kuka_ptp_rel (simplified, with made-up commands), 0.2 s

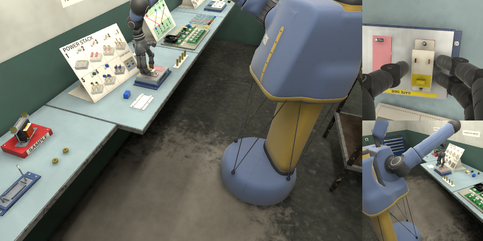R joints 118 21 -124 92 -71 37 91, 777 -114 905, -22 1 -97, 42 90 -9, 40, tips 0 -33 177, 15 30 178, -15 30 178. Torso joints 560. Base. Camera 753 1184 1579, -10 -77 -63, -99 11 3

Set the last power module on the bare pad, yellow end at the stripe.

PTP_REL {A1 1.99, A2 1.25, A3 0.18, A4 1.55, A5 0.17, A6 -0.94, A7 -1.35}
GRIP(45.2)
